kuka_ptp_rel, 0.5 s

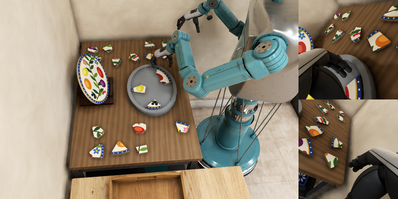R joints 2 7 11 134 13 -94 -3, 399 -290 118, 0 0 -100, 100 0 0, 96, tips 15 -12 123, 21 106 124, 4 106 125. L joints 53 9 -69 90 19 -89 69, 485 -1 73, -13 0 -99, -99 -3 13, 66, tips 15 -7 124, 24 -88 126, 6 -87 126. Torso joints 334. Base. Camera 300 1051 1107, 15 -61 -78, -97 -26 2

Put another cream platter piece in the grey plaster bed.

R: PTP_REL {A1 -0.03, A2 -0.03, A3 -0.06, A4 0.02, A5 -0.07, A6 0.01, A7 0.02}
L: PTP_REL {A1 -1.12, A2 22.81, A3 2.14, A4 12.32, A5 13.38, A6 18.78, A7 -21.29}
L: GRIP(69.2)
L: SET_thumb({thumb_x -0.1, thumb_y 1.6, thumb_z 0.0})
L: SET_middle({middle_x 0.0, middle_y -2.2, middle_z 0.0})
